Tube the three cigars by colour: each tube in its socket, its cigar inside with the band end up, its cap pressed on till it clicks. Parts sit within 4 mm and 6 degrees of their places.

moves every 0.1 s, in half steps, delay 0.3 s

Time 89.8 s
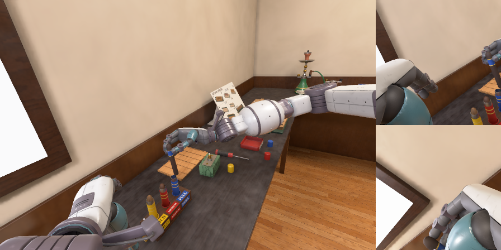C524 R477587392444508417417499556015t522540653i533576655m509574654e640568439 L457587321501589546548540422119t522514652i530370654m506370654e485577165

R496506500501500506500
R492510502503500510500
R492512502502500508500
R494506501501502506500
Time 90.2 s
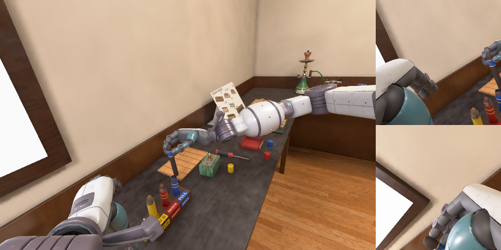C524 R477588391444508417417499556015t522540653i533576655m509574654e640569439 L457587321501589546548540422119t522514652i530370654m506370654e485577165

R497510499
R500512500
hold
hold
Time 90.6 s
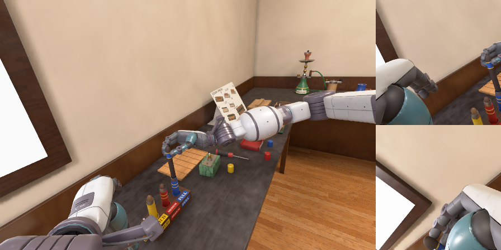C524 R475590392443506418418493556015t522540653i533576655m509574654e639576437 L457587321501589546548540422119t522514652i530370654m506370654e485577165

hold
hold
R502506499501500502500
R505514497500500504500
R505528497501500506500
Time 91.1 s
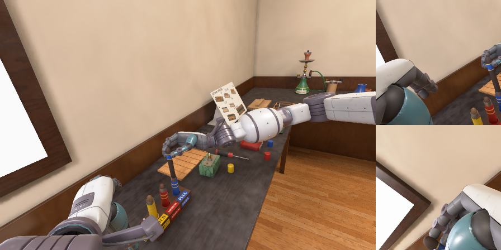C524 R475591392443506418418493556015t522540653i533576655m509574654e639578437 L457587321501589546548540422119t522514652i530370654m506370654e485577165

R504542498
R503550501499500503500
R501556502
R500558500
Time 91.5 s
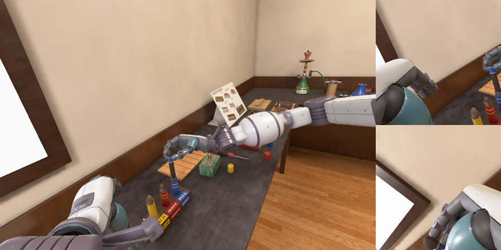C524 R476595391443505418418490556015t522540653i533576655m509574654e640582435 L457587321501589546548540422119t522514652i530370654m506370654e485577165

R500556500
R500540500
R500526500t500503499i500498499m500498499
R500510500t500501500i500499500m500499500
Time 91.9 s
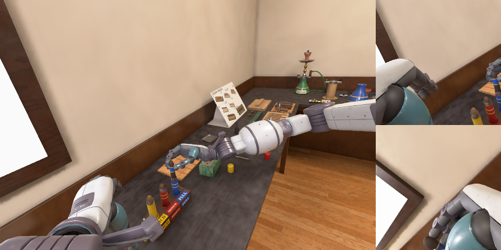C524 R476607392443504418418490556015t522540653i533576655m509574654e640588433 L457587321501589546548540422119t522514652i530370654m506370654e485577165

Rt500499500i500501500m500501500
R500500500
Rt500499500i500501500m500501500
Ri500502500m500502500
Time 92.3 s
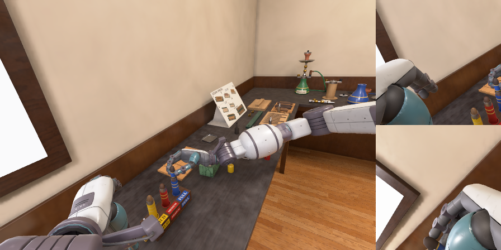C524 R476612392443504418418490556015t522539653i533576654m509574654e639591432 L457587321501589546548540422119t522514652i530370654m506370654e485577165

Rt500497500i500504500m500503500
Rt500496500i500505500m500505500
Rm500506500
hold
hold
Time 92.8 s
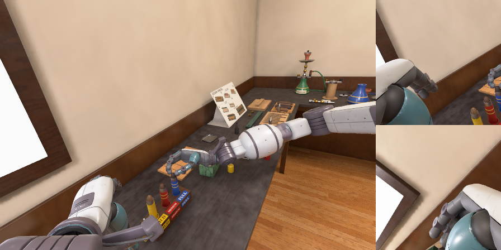C524 R476612392443504418418490556020t521537653i533579655m509577654e639591432 L457587321501589546548540422119t522514652i530370654m506370654e485577165

hold
hold
R502490504
R505478506500498500500
